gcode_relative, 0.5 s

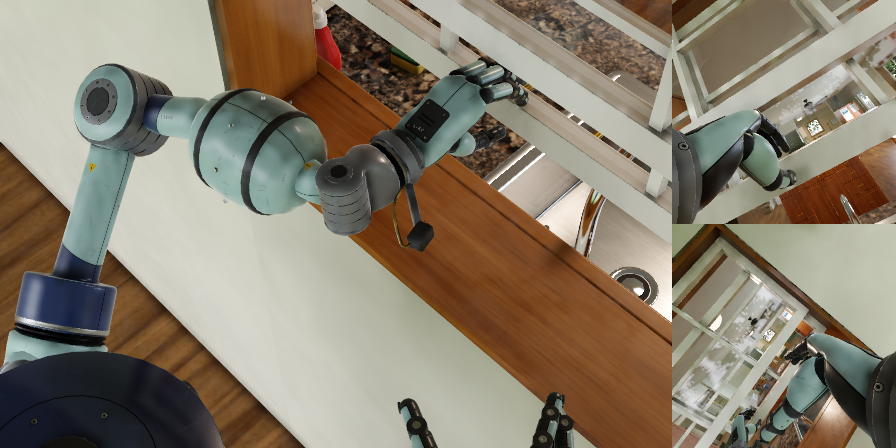R 278 -224 1596, 69 72 -3, 73 -69 1, 96, tips 15 -12 123, 21 106 124, 4 106 125, -13 107 122. L 602 32 1486, 80 -7 -60, -60 -3 -80, 29, tips 15 -25 124, 21 -69 125, 4 -69 126, -12 -69 122. Camera -43 -456 2415, 36 45 -82, 73 -68 -5

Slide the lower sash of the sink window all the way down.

T1 G91 G1 X-0.3 Y0.0 Z0.0
T2 G91 G1 X3.6 Y-0.4 Z-44.5 A0.0 B0.0 C0.0 S20.2
T2 M100 (middle) 0.0 1.2 -0.6
